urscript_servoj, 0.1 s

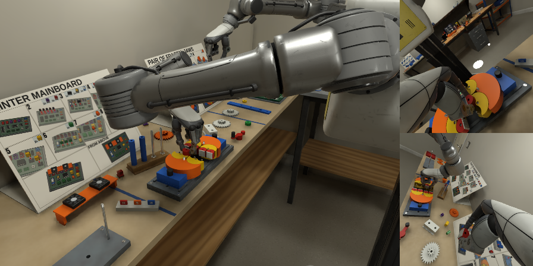R joints 55 78 -47 121 93 -58 -1, 594 -268 253, 0 0 -100, 58 82 0, 11, tips 15 31 134, 17 68 135, 7 49 68, -11 46 61. L joints 68 35 -70 99 111 -101 -107, 498 85 76, -1 0 -100, 99 -10 -1, 10, tips 15 -31 134, 17 -67 136, 7 -49 69, -11 -46 61. Torso joints 734. Base. Camera 44 745 533, 47 -76 -45, -85 -52 0
servoj([0.9658, 1.3643, -0.8125, 2.1067, 1.6176, -1.0077, -0.0108]) # right
rq_move(228) # right
set_thumb([0.015, 0.031, 0.134]) # right
set_index([0.017, 0.068, 0.135]) # right
set_middle([0.007, 0.049, 0.068]) # right
set_ring([-0.011, 0.046, 0.061]) # right
servoj([1.1873, 0.6049, -1.2292, 1.7281, 1.9302, -1.7574, -1.8707]) # left
rq_move(229) # left
set_thumb([0.015, -0.031, 0.134]) # left
set_index([0.017, -0.067, 0.136]) # left
set_middle([0.007, -0.049, 0.069]) # left
set_ring([-0.011, -0.046, 0.061]) # left
set_torso([0.734])
set_base([0.000, 0.000, 0.0000])

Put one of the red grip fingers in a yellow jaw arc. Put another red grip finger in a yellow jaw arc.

rq_move(255) # right
set_thumb([0.016, 0.039, 0.132]) # right
set_index([0.018, 0.061, 0.134]) # right
servoj([1.1880, 0.6023, -1.2302, 1.7260, 1.9290, -1.7592, -1.8741]) # left
rq_move(255) # left
set_thumb([0.013, -0.038, 0.133]) # left
set_index([0.018, -0.060, 0.134]) # left
set_ring([-0.011, -0.045, 0.061]) # left
